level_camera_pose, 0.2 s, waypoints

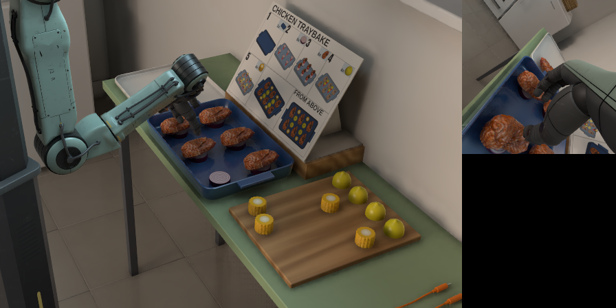R -88 964 1561, 29 94 16, -49 0 87, 60, tips 20 17 149, 31 95 150, 9 96 150, -13 49 74. Base. Camera 1900, 1 56 83, 100 -2 0
R478741640529594516451500587060t500500500i500500500m500500500r500500500 B500500500

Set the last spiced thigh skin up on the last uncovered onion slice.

R473740653530594517450500587060r500500505
